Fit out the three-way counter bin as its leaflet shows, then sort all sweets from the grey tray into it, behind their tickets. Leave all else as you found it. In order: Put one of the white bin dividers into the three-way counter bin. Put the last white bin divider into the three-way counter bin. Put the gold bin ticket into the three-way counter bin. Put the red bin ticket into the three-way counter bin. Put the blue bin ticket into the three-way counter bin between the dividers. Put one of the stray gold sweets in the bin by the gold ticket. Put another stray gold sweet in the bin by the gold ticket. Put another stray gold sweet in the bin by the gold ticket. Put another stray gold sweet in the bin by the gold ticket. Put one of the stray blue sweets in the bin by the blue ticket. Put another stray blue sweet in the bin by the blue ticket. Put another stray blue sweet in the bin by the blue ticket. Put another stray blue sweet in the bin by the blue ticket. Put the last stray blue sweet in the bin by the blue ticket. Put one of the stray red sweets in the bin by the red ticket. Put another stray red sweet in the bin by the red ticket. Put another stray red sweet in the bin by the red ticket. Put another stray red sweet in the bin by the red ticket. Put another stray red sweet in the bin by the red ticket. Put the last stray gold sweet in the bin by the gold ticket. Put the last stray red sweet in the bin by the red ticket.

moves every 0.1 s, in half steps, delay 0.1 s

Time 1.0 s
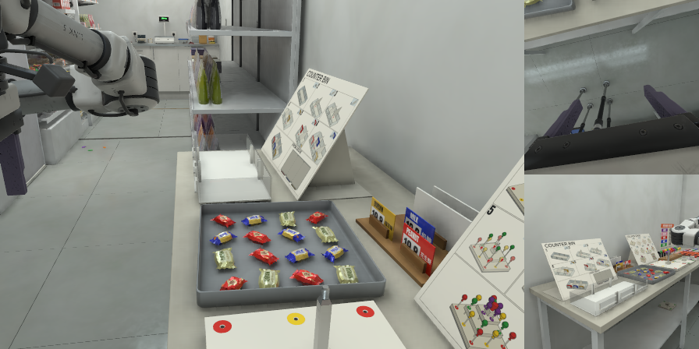C520 R428548350500600499519499402110e441525432

hold
B502498501
B506494504
B512488508
B518482511
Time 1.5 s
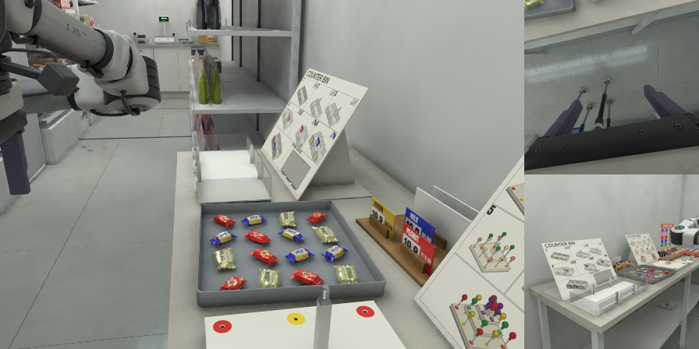C520 R431548349500600499520499402110e443525432

B525476515
B530471518
B534467521
B538463523
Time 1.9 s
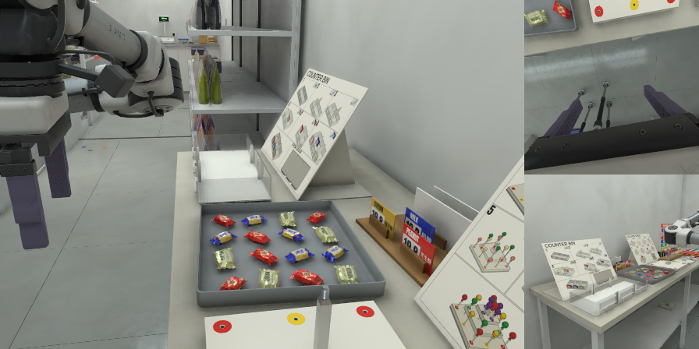C520 R448548348500600499525499403110e456525431

B541460526
B543459527
B544458527
B544458527
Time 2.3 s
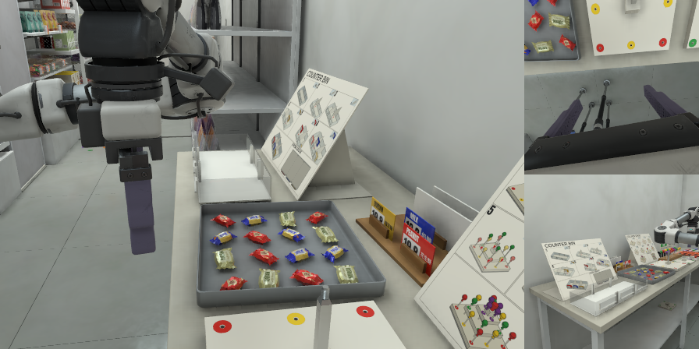C520 R473548347500600499533499405110e475525430

B544458527
B542460526
B539463524
B535467522
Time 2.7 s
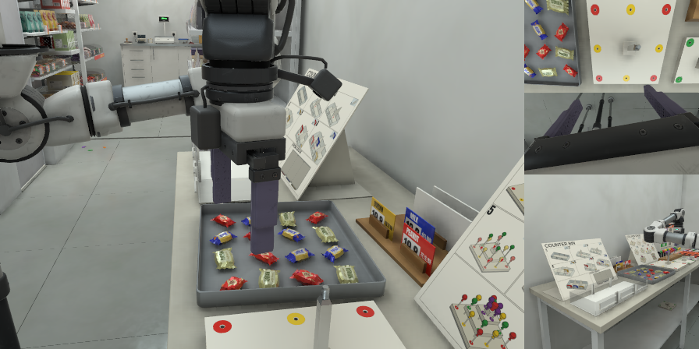C520 R498548348500600499540499408110e493525431

B531470519
B526475516
B520480512
B514486509
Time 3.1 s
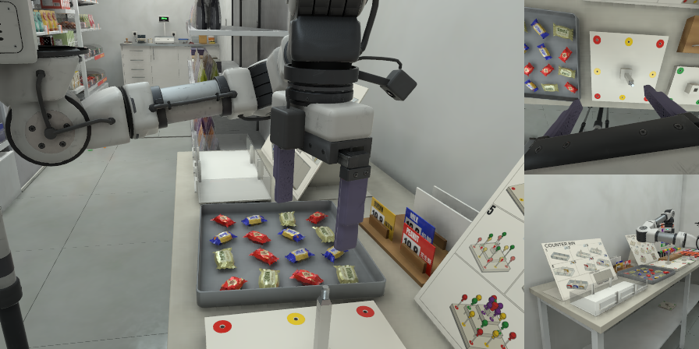C520 R514548349500600499544499410110e505525433

B508492505
hold
hold
hold
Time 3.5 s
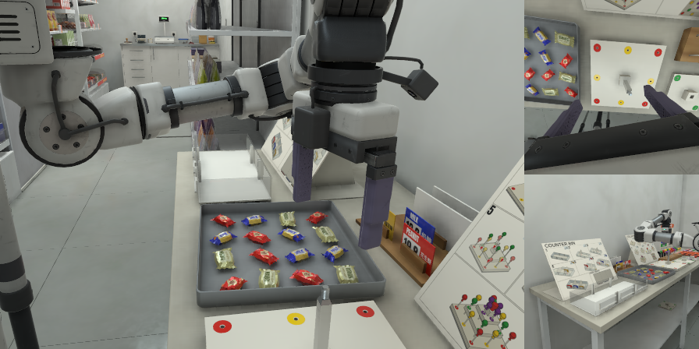C520 R517548350500600499545499411110e507525433

hold
hold
hold
hold
R510504517500492500460e488486521
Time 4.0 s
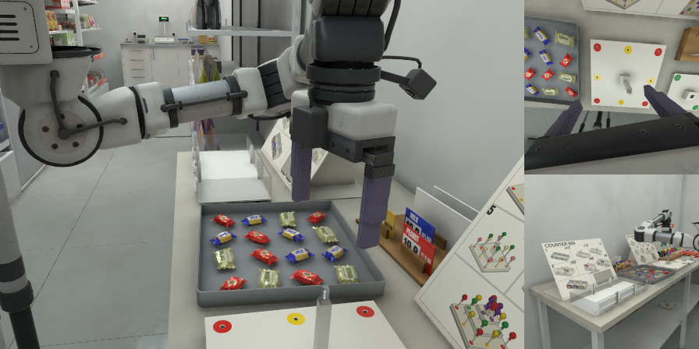C520 R517548350500600499545499411110e507525433

R521508536500484500460e475466541
R533510559500476500460e457448566
R540514573500470500500e443432573
R546518582500464500460e435430572
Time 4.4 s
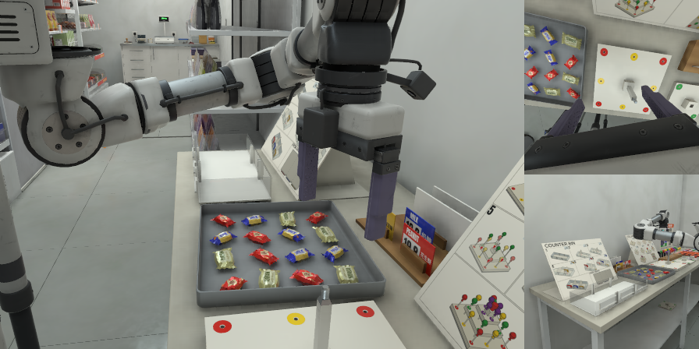C520 R522550358500600500556499417088e499515445

R547518585500462500464e442456562
R548516587500462500500e454490554
R548518587500462500500
R549518586500462500500
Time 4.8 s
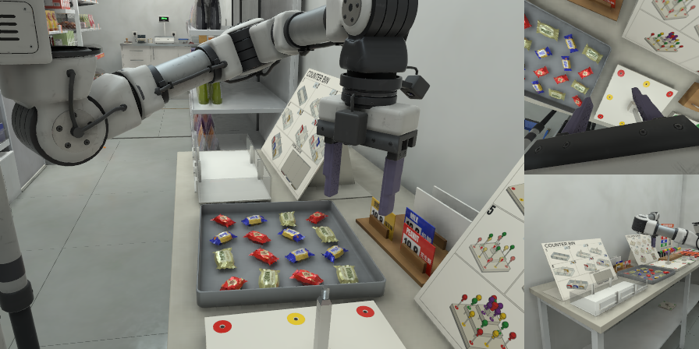C520 R532553376500600500576500435063e489511456

R549518586500462500500
R549518586500462500500
R549518586500462500500
R554518581503462499500
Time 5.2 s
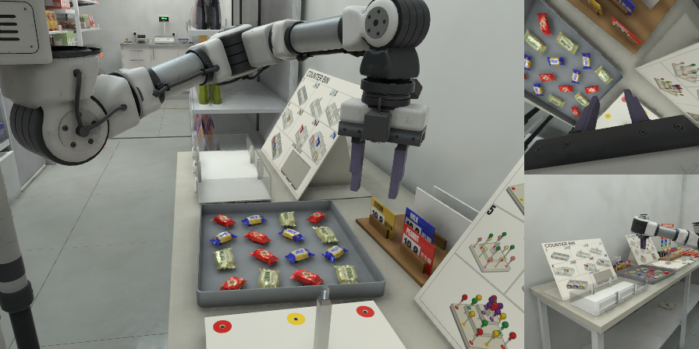C520 R542557394500600499591500458044e484513463

R560518575503462499500
R569518566501462498500
R577518559501462498500
R588518548500462500500
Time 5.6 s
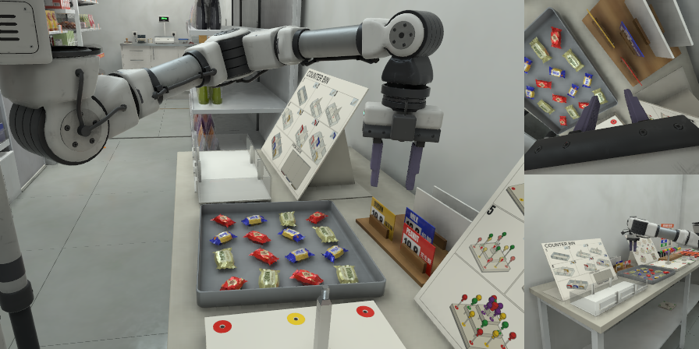C520 R556561409500600499599500485044e485515463

R597518537502464501500
R599516529503466499500
R592516524501468498500
R575512518501474498500
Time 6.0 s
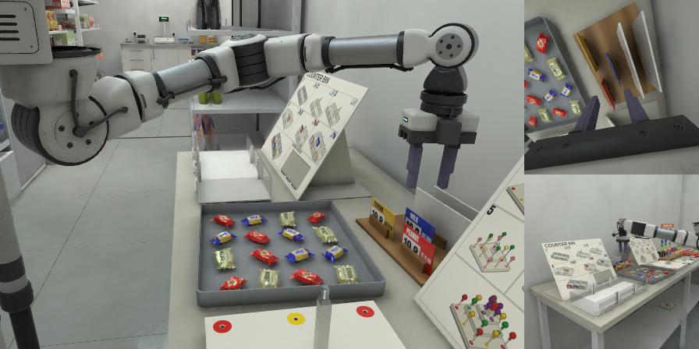C520 R575564417499600500599501511044e495517452

R554508511501482498500
R529504504501490498500
hold
R501500498501500498500
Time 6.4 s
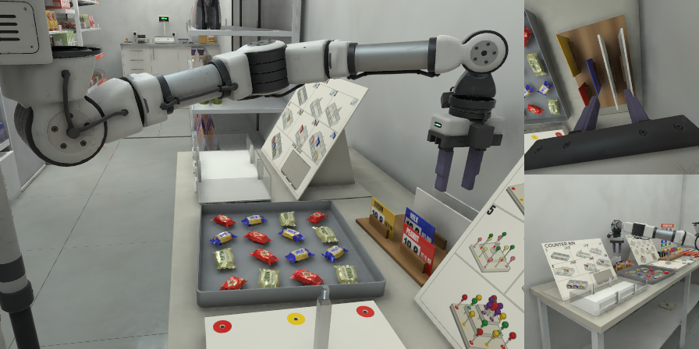C520 R585566419499600500597501523044e499518446

R501500498
hold
hold
R501498498
hold
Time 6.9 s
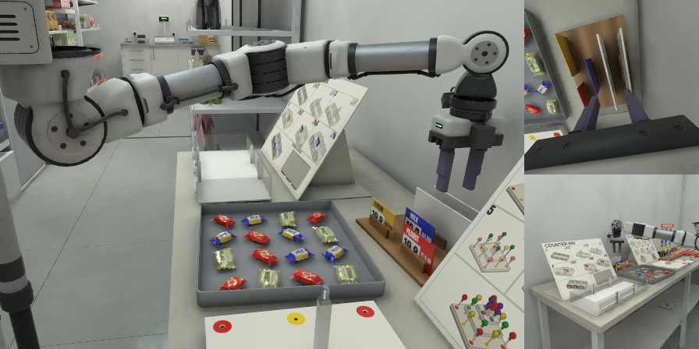C520 R585566419500600500597500523044e499518446

R501500498
hold
hold
hold
R498516505500500500478
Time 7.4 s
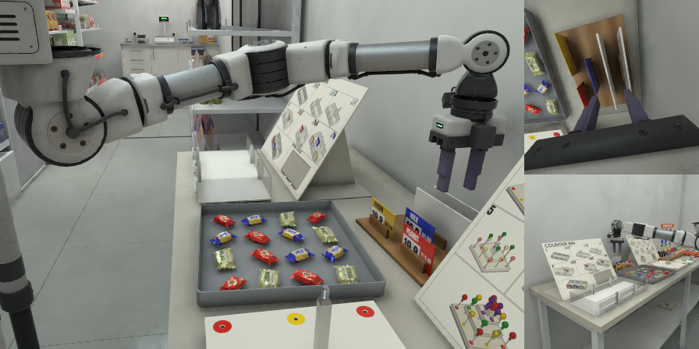C520 R585566419500600500597500523044e499518446

R494534513
R495550515499500497500
R496556514
R497558507
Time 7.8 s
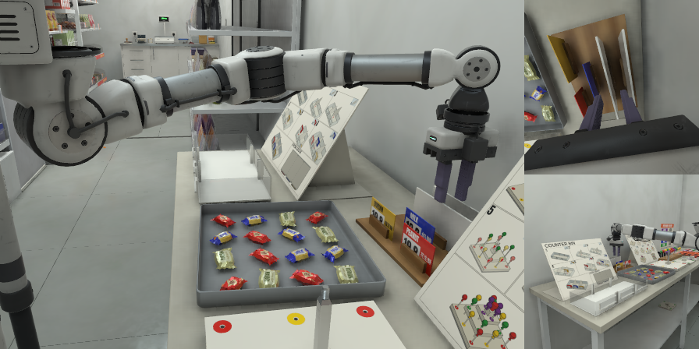C520 R584575422501600500597499523022e498523450

R499554502
R500546500
R500540500
R500524500
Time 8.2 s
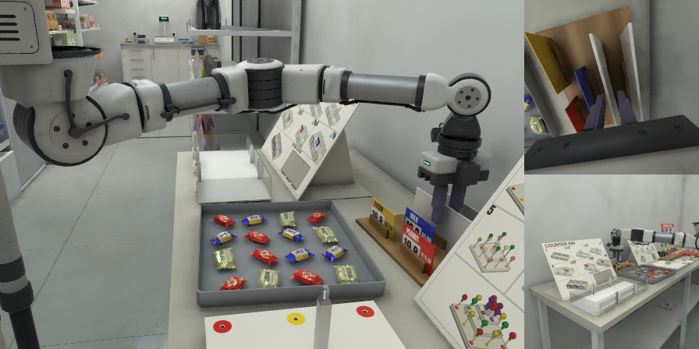C520 R584585422501600500597499523022e498527451

hold
hold
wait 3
R499500502
hold
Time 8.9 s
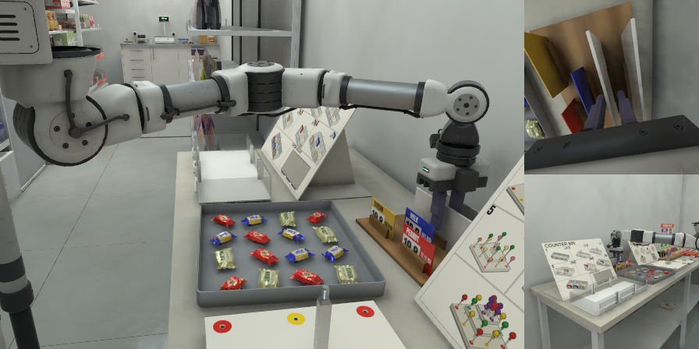C520 R584586422501600500597499523022e498528451

hold
hold
R500500500500500500478
hold
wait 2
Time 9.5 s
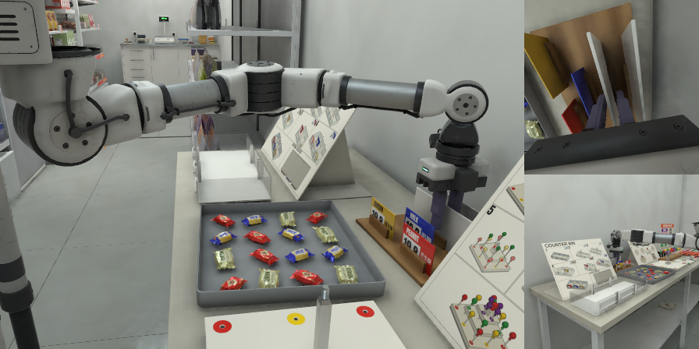C520 R584586422501600500597499523004e498528451

hold
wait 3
R490494498
R482486496
R484462497
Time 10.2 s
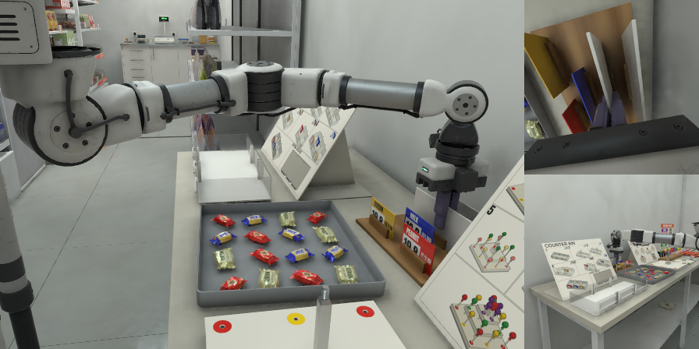C520 R583586422501600500597499523003e496527453

R489442500
R477428512499494502500
R456430524501486503500
R427452540501478503500
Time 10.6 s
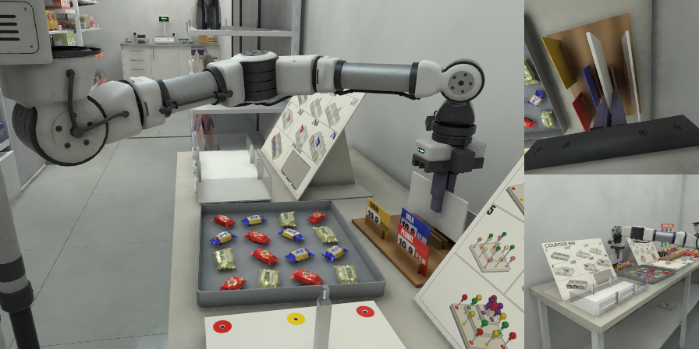C520 R579574423501600500597499526003e492520456

R409480547501474503500
R402496552499470502500
R399498553499470502500
R399498553501470503500e407498561
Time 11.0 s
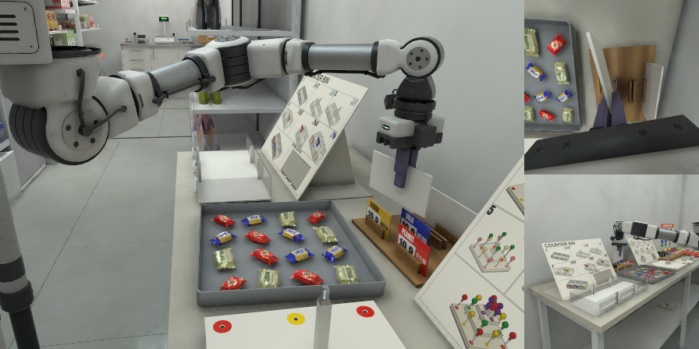C520 R560569433501600500590499544003e475517471

R400498552501470503500
R399498553498470504500
R400496556498470504500
R403496560501470503500
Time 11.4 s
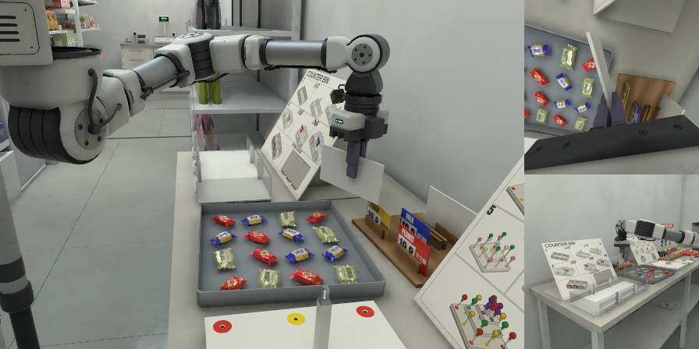C520 R540568444499600500579500562003e455516481

R408498564501470503500
R412498568501468503500
R414498573501468503500
R419496578501468503500
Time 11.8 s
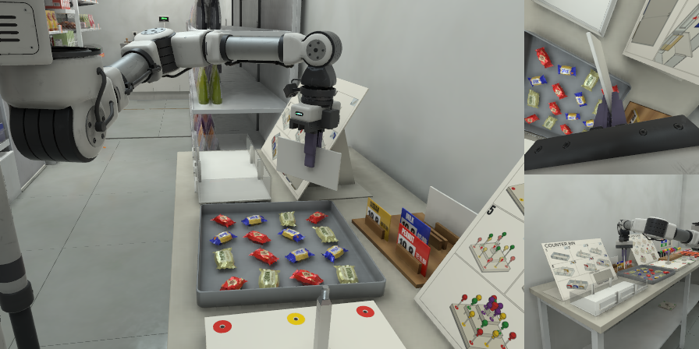C520 R521568458498600501563500578003e434514486

R426496583499468502500
R430498587499470502500
R435498591501470503500
R440496594501470503500
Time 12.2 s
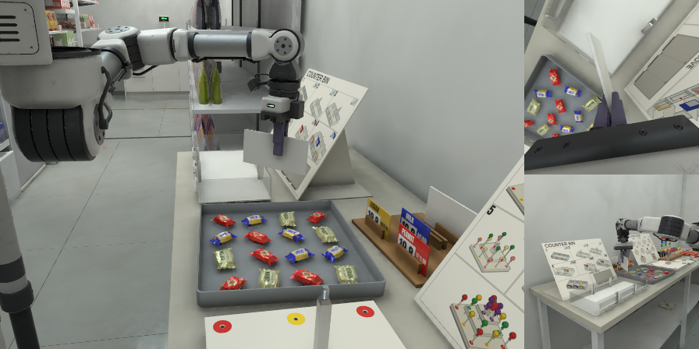C520 R506567476497600500544501590003e416515486

R445496598501468503500
R451498601501470503500
R454498602504470502500
R456496603504470502500
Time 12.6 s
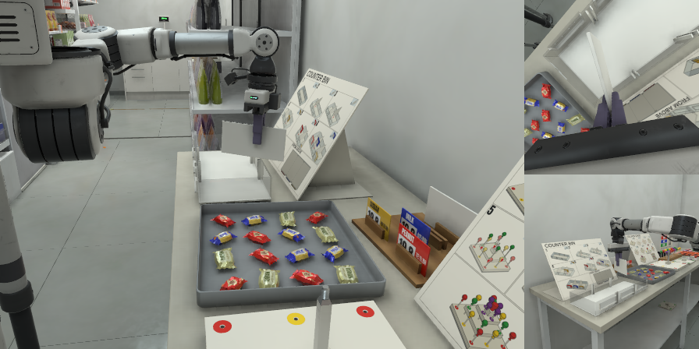C520 R495567497495600499523502597003e407515485

R456496603502470501500
R458498604501470503500
R459498602501472503500
R461496597502472501500
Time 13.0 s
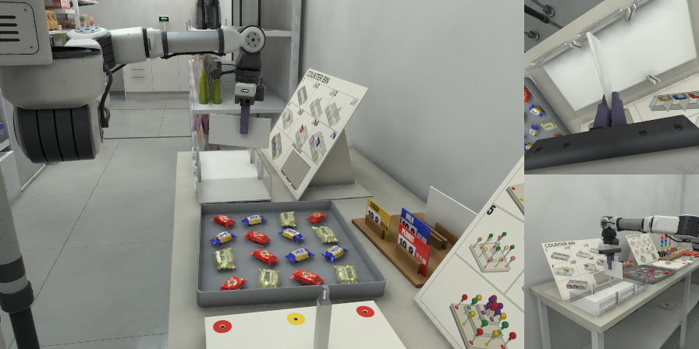C520 R486566518494600499501501600003e406515485

R462498590502474501500
R472510567502482501500
R485520539502490501500
R494516517
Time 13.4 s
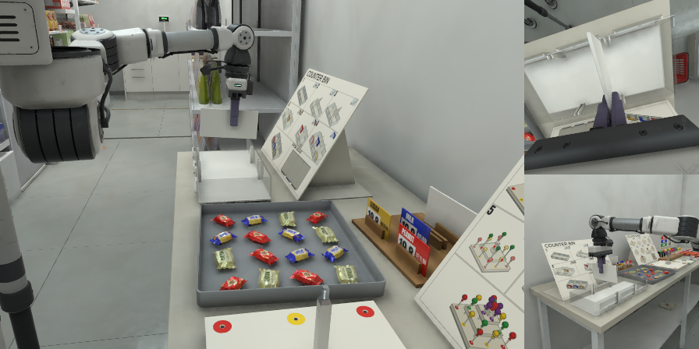C520 R479567535494600498486501599003e408517485

R498504505502498501500
hold
hold
hold
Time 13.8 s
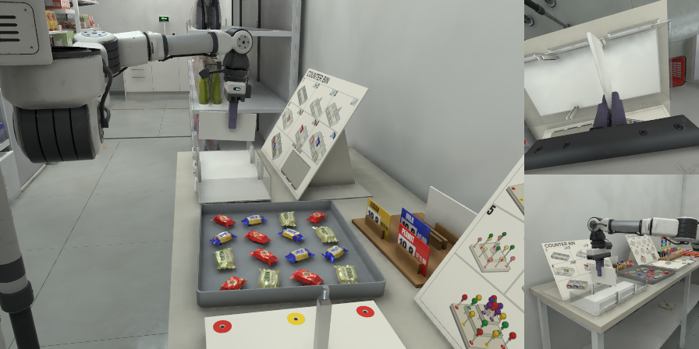C520 R478568536494600499484500599003e408517485

R498504499
R496506498501500498500
R492508499
R492508499
R494510499
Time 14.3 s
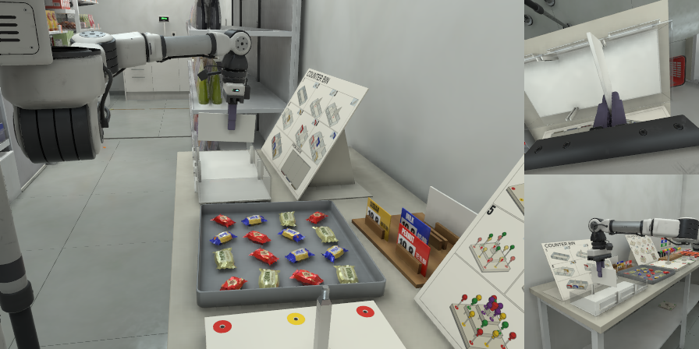C520 R477570536495600499484500599003e406518485

R496510498
R498510499
R500512500
R504512502
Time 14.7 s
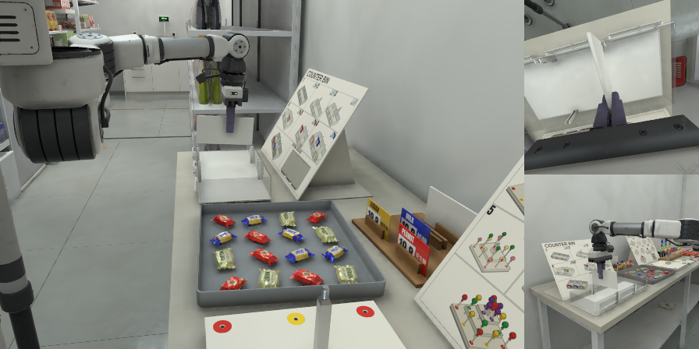C520 R476572536495600499484500599003e405519485

R504512500
R503512499
R500512500501500498500
R498510499500500496500
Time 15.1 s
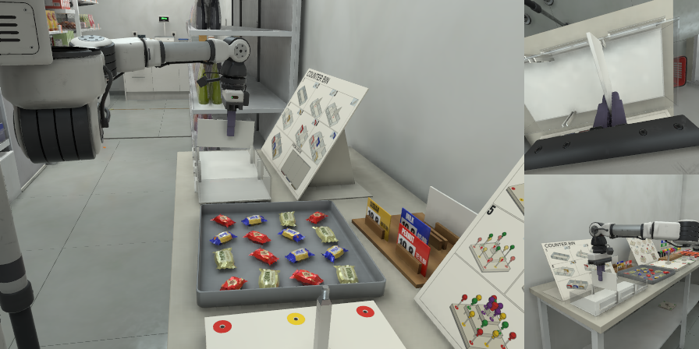C520 R477575536495600500484499599003e405520485

R498510499500500496500
R501510498500500496500
R501512498500500496500
R499512497501500494500
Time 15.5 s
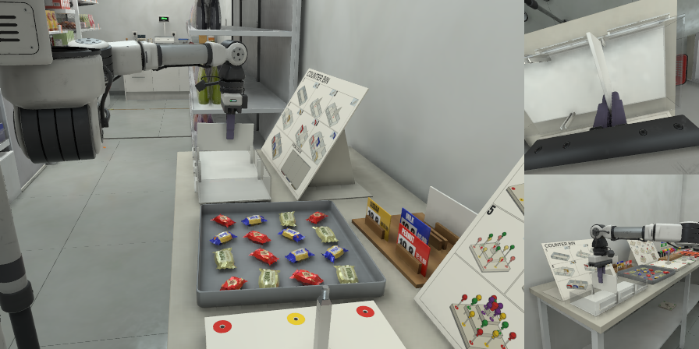C520 R477577536498600500484499599003e403521485

R498512499
R498512499500500496500
R501512498
R501512498
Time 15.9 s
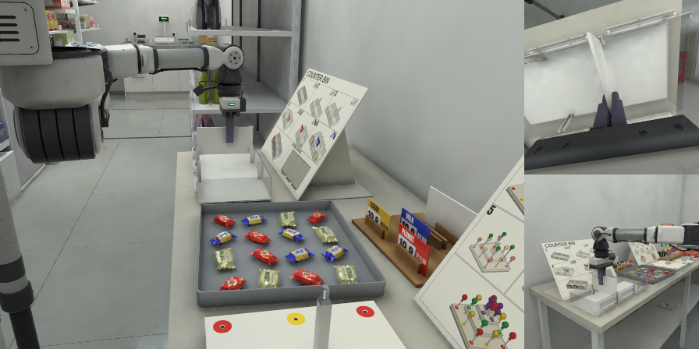C520 R476579536501600501484499599003e401523485

R501512498
R501512498
R501512498
R501512498
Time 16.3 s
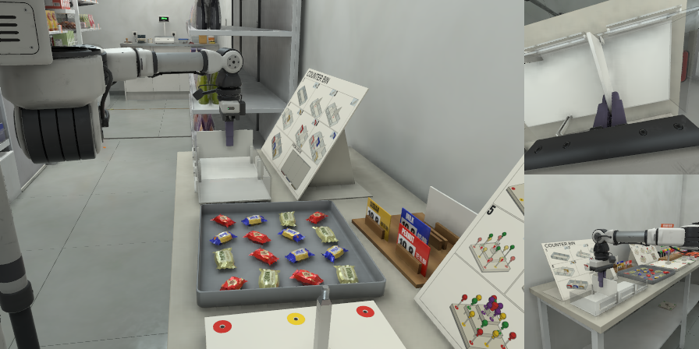C520 R476582536501600501484499599003e401524485

R501512498
R501512498
R501512498
R501512498
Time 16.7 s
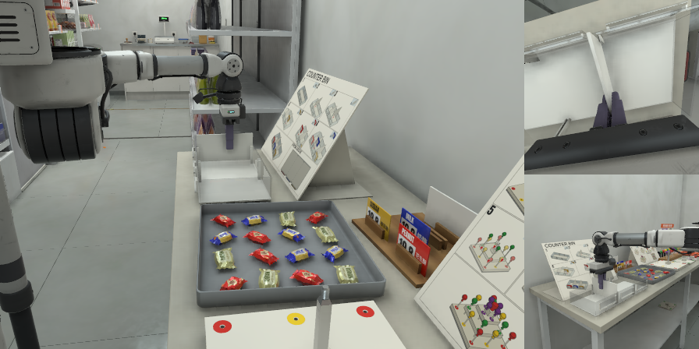C520 R476584536501600501484499599003e400526485

R501512498
R501512498
hold
R500500500
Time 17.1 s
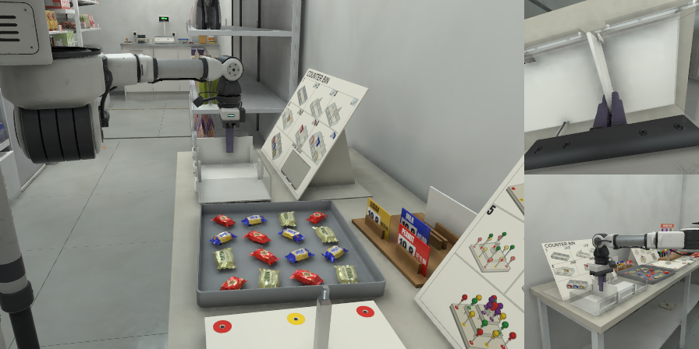C520 R476586536501600501484499599003e401527485

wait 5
R501500498500500500540
hold
hold
hold
hold
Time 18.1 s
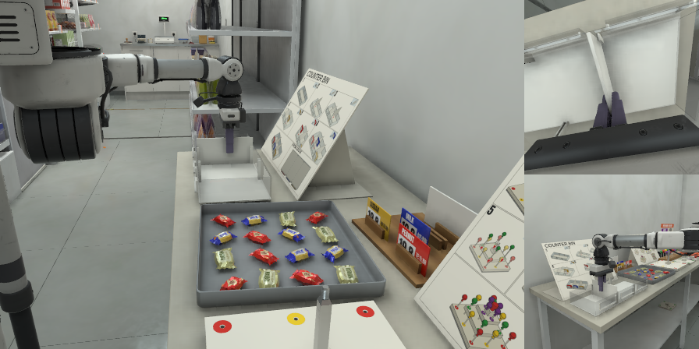C520 R476586536501600501484499599005e401527485

R498500499
hold
hold
hold
